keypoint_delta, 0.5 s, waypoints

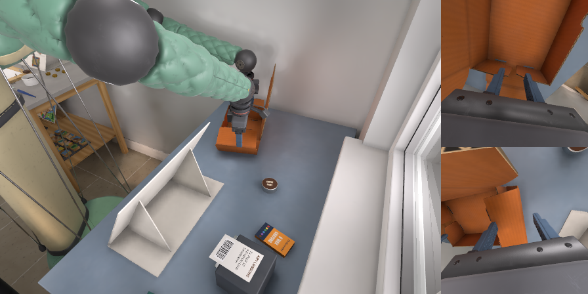R 54 589 767, 3 99 15, -18 15 -97, 75. L 93 618 1030, 3 100 0, -98 3 21, 41. Base. Camera 700, -2 64 77, 100 4 0

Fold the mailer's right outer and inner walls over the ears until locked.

R485538563527515432536485478 L499510502493499500502500498 B500500499
